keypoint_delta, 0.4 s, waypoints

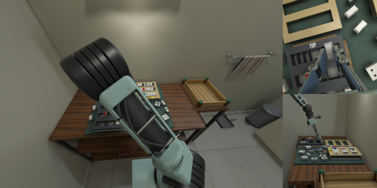R -210 590 501, -2 93 37, 100 -1 8, 20. Base. Camera 710, 0 70 71, 100 0 0

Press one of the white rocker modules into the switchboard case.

R499519500509500500490500499 B500500500
